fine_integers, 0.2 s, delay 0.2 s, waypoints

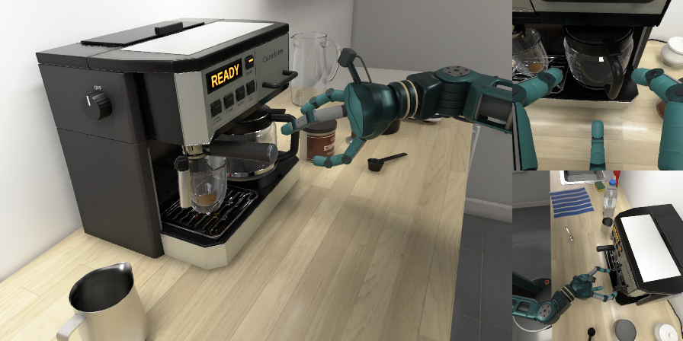R 504 350 1055, 59 66 -47, 48 -75 -44, 96, tips 0 -57 153, 48 28 153, -48 28 152. Camera -83 612 1334, 84 -24 -48, -29 -95 -5
50441,34985,105484,-22210,-3487,-10502,9560,0,-5676,15272,4811,2778,15274,-4849,2800,15239

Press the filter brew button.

44707,36758,110484,-21243,-3913,-10689,9526,0,-5576,15180,4870,2796,15278,-4897,2796,15239
